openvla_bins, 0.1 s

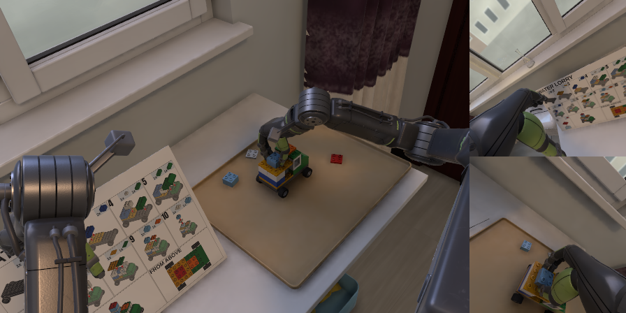R 101 3 1062, 8 75 66, -67 -45 59, 26, tips 15 25 124, 24 66 125, 6 66 125, -10 43 56, -22 42 50. L -233 134 583, 10 73 67, 84 30 -45, 96, tips 15 12 123, 21 -106 124, 4 -106 125, -13 -107 122, -28 -104 102. Base. Camera 835, -9 -73 -67

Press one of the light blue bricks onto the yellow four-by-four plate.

128 128 128 128 128 128 69 128 125 128 128 131 128 128 130 128 128 128 128 128 128 128 128 128 128 128 128 128 255 128 128 128 128 128 128 128 128 128 128 128 128 128 128 128 128 128 128
